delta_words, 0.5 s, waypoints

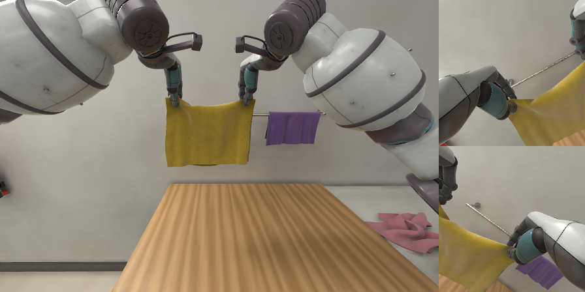R 90 14 553, -6 89 46, -14 -46 87, 0, tips 21 49 152, 30 70 154, 6 70 153. L -141 16 526, -5 89 45, 11 46 -88, 2, tips 22 -48 152, 30 -71 154, 6 -71 153. Base. Head 0 18. Camera 709, 0 31 95, 100 0 0

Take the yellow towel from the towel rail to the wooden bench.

R left 23 down 43 away 17 tipnear 3 ccw 4 tipright 1 close 1t502511496i500492497m500500499 L left 19 down 43 near 5 tipnear 3 ccw 3 close 2t501491497i500507497m499501500 B500500500
